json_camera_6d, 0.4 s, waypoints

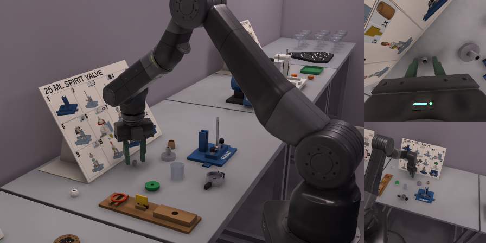R -145 115 1305, 0 94 34, 92 -13 36, 38. Base. Camera 578, 0 -94 -34
{"arm": {"position": [-0.145, 0.115, 1.305], "rotation": [-0.386, -0.317, 0.867, 0.923, -0.134, 0.362], "gripper": 0.038}, "base": [0.000, 0.000, 0.000]}

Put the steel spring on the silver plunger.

{"arm": {"position": [-0.145, 0.115, 1.305], "rotation": [-0.394, -0.314, 0.864, 0.919, -0.137, 0.369], "gripper": 0.000}, "base": [0.000, 0.000, 0.000]}
